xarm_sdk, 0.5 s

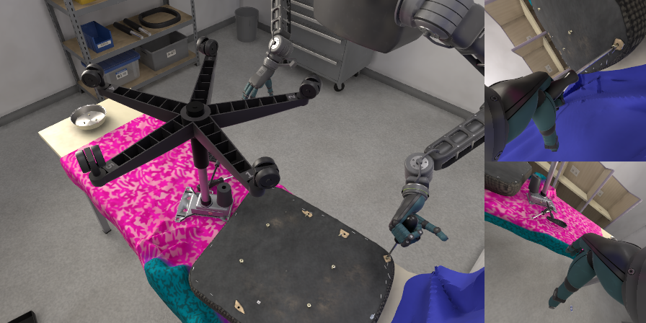R 162 -281 136, 0 0 -100, 100 0 0, 96, tips 15 -12 123, 21 106 124, 4 106 125, -13 107 122. L 312 545 227, 31 93 -22, -91 35 21, 25, tips -23 5 113, 20 -36 72, 5 -34 71, -9 -28 66. Base. Camera 940 666 1023, -41 -57 -71, -81 59 0
right.set_servo_cartesian([162.1, -281.1, 136.2, 179.8, 0.1, 89.8])
right.set_gripper_position(850)
right.move_thumb(15.0, -12.1, 123.0)
right.move_index(21.1, 105.7, 124.2)
right.move_middle(4.0, 106.4, 125.3)
right.move_ring(-12.5, 106.7, 121.6)
left.set_servo_cartesian([311.8, 545.0, 226.6, 136.7, 72.5, -153.2])
left.set_gripper_position(222)
left.move_thumb(-23.3, 5.3, 113.2)
left.move_index(19.7, -35.7, 71.5)
left.move_middle(5.3, -33.8, 71.4)
left.move_ring(-8.8, -28.0, 65.6)
base.move(0.0, 0.0, 0.0)

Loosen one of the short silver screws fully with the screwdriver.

right.set_servo_cartesian([161.8, -281.6, 136.3, 179.8, 0.1, 89.8])
right.move_thumb(14.9, -12.0, 123.1)
right.move_index(21.1, 105.6, 124.3)
right.move_middle(3.9, 106.3, 125.3)
right.move_ring(-12.6, 106.7, 121.6)
left.set_servo_cartesian([286.0, 547.1, 226.1, 136.1, 72.4, -131.1])
left.set_gripper_position(223)
left.move_thumb(-23.6, 5.6, 113.3)
left.move_index(19.9, -36.4, 69.3)
left.move_middle(5.4, -34.3, 69.5)
left.move_ring(-8.8, -28.5, 62.1)
base.move(0.1, -0.1, 0.0)
